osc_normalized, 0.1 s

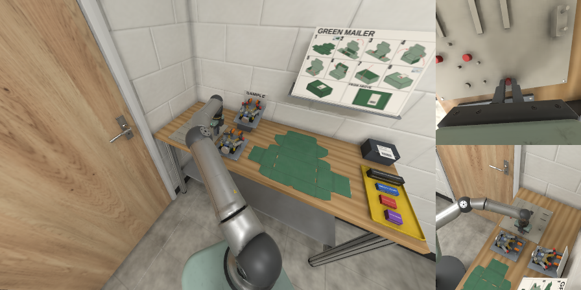R 713 -139 16, 0 0 -100, 58 -81 0, 13. Base. Head -21 44. Camera 9 121 627, 67 -26 -69, -36 -93 0

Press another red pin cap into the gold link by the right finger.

[-0.024, -0.020, 0.080, 0.006, 0.000, -0.014, 1.00, 0.000, 0.000, 0.000, 0.000, 0.000]
